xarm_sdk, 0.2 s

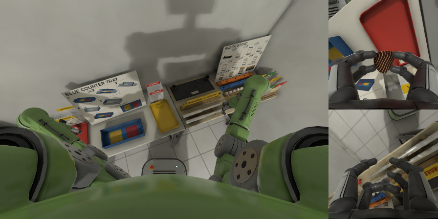R 428 -399 160, 0 0 -100, 26 97 0, 26, tips 18 -21 146, 18 22 146, -18 17 145, -18 22 97. L 294 547 111, 1 1 -100, 18 98 1, 31, tips 18 25 130, 18 -22 130, -18 -23 131, -18 23 130. Base. Head 0 62. Camera 96 0 812, 47 0 -88, 0 -100 0
right.set_servo_cartesian([428.2, -399.1, 160.5, 179.8, -0.1, 164.9])
right.set_gripper_position(176)
right.move_thumb(17.9, -20.6, 146.1)
right.move_index(18.4, 21.5, 146.2)
right.move_middle(-18.4, 16.8, 145.1)
right.move_ring(-18.4, 21.7, 97.3)
left.set_servo_cartesian([293.5, 547.0, 110.7, 179.4, 0.2, 169.9])
left.set_gripper_position(211)
left.move_thumb(18.1, 25.3, 130.2)
left.move_index(18.4, -22.0, 129.7)
left.move_middle(-18.4, -23.4, 131.1)
left.move_ring(-18.4, 22.9, 130.0)
base.move(0.0, 0.0, 0.0)
head.move(0.1, 61.8)

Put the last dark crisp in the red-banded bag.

right.set_servo_cartesian([429.1, -398.7, 160.3, 179.8, -0.1, 164.9])
right.set_gripper_position(179)
right.move_thumb(18.3, -20.4, 146.2)
right.move_index(18.4, 21.0, 147.0)
right.move_middle(-17.4, 16.1, 144.5)
right.move_ring(-18.4, 21.8, 97.2)
left.set_servo_cartesian([340.7, 511.3, 113.4, 179.8, 0.1, 186.8])
left.set_gripper_position(111)
left.move_thumb(18.1, 24.1, 129.5)
left.move_index(18.4, -17.8, 128.3)
left.move_middle(-18.4, -18.4, 128.9)
left.move_ring(-18.4, 17.5, 128.2)
